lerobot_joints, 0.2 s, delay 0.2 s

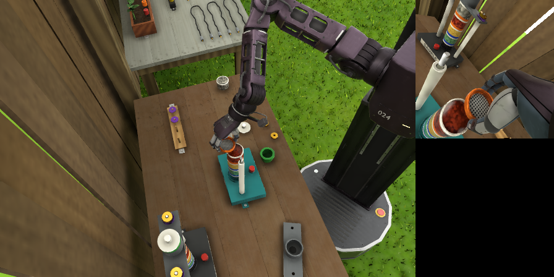R joints -20 113 -2 123 52 -46 84, 433 -367 260, 0 -1 -100, 93 -36 0, 52, tips 13 8 104, 20 72 106, 5 72 105, -8 36 47, -18 35 43. Torso joints 697. Base. Camera 802 9 1099, -34 -43 -83, -67 73 -10
{"j1.pos": -19.9, "j2.pos": 113.1, "j3.pos": -2.4, "j4.pos": 123.4, "j5.pos": 51.8, "j6.pos": -45.9, "j7.pos": 84.3, "grip.pos": 64, "thumb_x.pos": 13.0, "thumb_y.pos": 7.9, "thumb_z.pos": 104.5, "index_x.pos": 19.9, "index_y.pos": 72.2, "index_z.pos": 105.6, "middle_x.pos": 5.2, "middle_y.pos": 72.4, "middle_z.pos": 105.2, "ring_x.pos": -8.1, "ring_y.pos": 35.5, "ring_z.pos": 47.3, "little_x.pos": -18.2, "little_y.pos": 34.9, "little_z.pos": 42.9, "t1.pos": 696.9, "forward.pos": 0.0, "left.pos": 0.0, "turn_left.pos": 0.0}

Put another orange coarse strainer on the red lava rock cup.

{"j1.pos": -22.0, "j2.pos": 112.1, "j3.pos": -1.0, "j4.pos": 128.0, "j5.pos": 47.7, "j6.pos": -48.7, "j7.pos": 88.7, "grip.pos": 46, "thumb_x.pos": 13.2, "thumb_y.pos": 19.9, "thumb_z.pos": 103.5, "index_x.pos": 19.8, "index_y.pos": 65.9, "index_z.pos": 105.5, "middle_x.pos": 5.3, "middle_y.pos": 66.2, "middle_z.pos": 104.5, "ring_x.pos": -8.1, "ring_y.pos": 35.6, "ring_z.pos": 47.1, "little_x.pos": -17.7, "little_y.pos": 34.1, "little_z.pos": 43.5, "t1.pos": 697.5, "forward.pos": 0.0, "left.pos": 0.0, "turn_left.pos": 0.0}
